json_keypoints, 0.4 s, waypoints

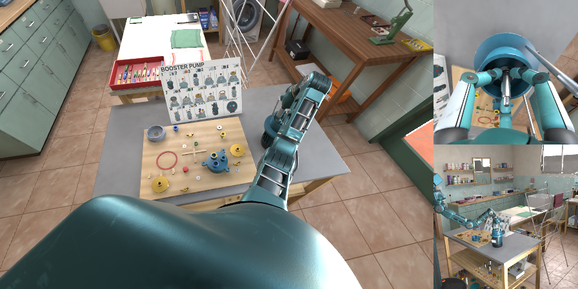R 651 69 190, 0 0 -100, -84 -54 0, 19, tips 0 -17 152, 15 9 152, -16 9 152. Base. Head 34 57. Camera 88 39 737, 45 31 -84, 56 -83 0
{"arm": {"points": [650.9, 69.2, 309.8, 667.4, 79.9, 189.9, 635.0, 58.8, 189.8], "thumb": [0.0, -16.7, 152.3], "index": [15.4, 8.9, 152.3], "middle": [-16.0, 9.2, 152.2]}, "base": [0.0, 0.0, 0.000], "head": [0.600, 0.999]}

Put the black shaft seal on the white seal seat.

{"arm": {"points": [651.3, 69.5, 309.6, 669.2, 81.1, 189.6, 633.2, 57.7, 189.6], "thumb": [0.0, -18.9, 152.5], "index": [16.6, 10.0, 152.4], "middle": [-18.2, 10.3, 152.3]}, "base": [0.2, 0.0, 0.000], "head": [0.595, 0.999]}
